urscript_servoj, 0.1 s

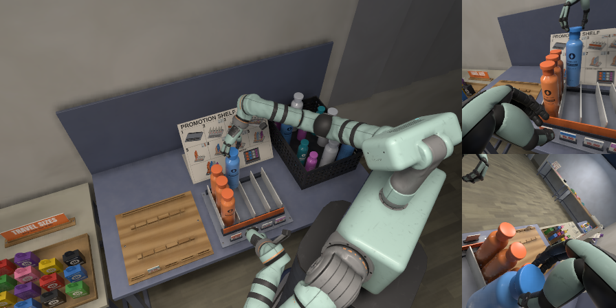R joints 56 25 -29 67 103 -96 -17, 549 -77 312, 0 0 -100, 19 98 0, 38, tips 12 13 105, 21 63 105, 6 64 105. L joints 15 57 -61 141 17 -71 128, 291 107 225, 8 -57 -82, -99 -16 1, 13, tips 13 -27 104, 20 -52 106, 6 -52 105. Torso joints 438. Base. Camera 48 576 1348, 38 -49 -79, -80 -60 -1
servoj([0.9808, 0.4283, -0.5092, 1.1704, 1.8015, -1.6818, -0.2937]) # right
rq_move(134) # right
set_thumb([0.012, 0.013, 0.105]) # right
set_index([0.021, 0.063, 0.105]) # right
set_middle([0.006, 0.064, 0.105]) # right
servoj([0.2583, 1.0019, -1.0642, 2.4631, 0.3032, -1.2435, 2.2348]) # left
rq_move(215) # left
set_thumb([0.013, -0.027, 0.104]) # left
set_index([0.020, -0.052, 0.106]) # left
set_middle([0.006, -0.052, 0.105]) # left
set_torso([0.438])
set_base([0.000, 0.000, 0.0000])

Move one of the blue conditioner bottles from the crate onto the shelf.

servoj([0.9880, 0.4261, -0.5088, 1.1594, 1.8159, -1.6943, -0.3069]) # right
rq_move(181) # right
set_thumb([0.014, 0.034, 0.100]) # right
set_index([0.019, 0.052, 0.103]) # right
set_middle([0.005, 0.054, 0.102]) # right
servoj([0.2575, 1.0022, -1.0643, 2.4636, 0.3021, -1.2433, 2.2350]) # left
rq_move(216) # left
set_base([0.000, 0.000, 0.0004])
